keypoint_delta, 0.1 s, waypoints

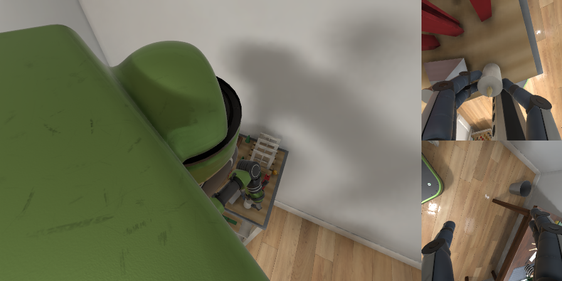R 405 888 -249, 43 90 2, 90 -43 3, 126, tips 0 -75 146, 12 74 147, -12 74 147. L 185 925 303, -2 100 2, 56 3 -83, 32, tips 0 24 145, 12 -25 146, -12 -25 147. Base. Head 68 55. Camera 998, 0 81 58, 100 0 0

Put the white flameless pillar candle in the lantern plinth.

R500500500i500500500m500500500 L498433504493500516508500492t500488496i500511497m500511497 B500500500 E499500
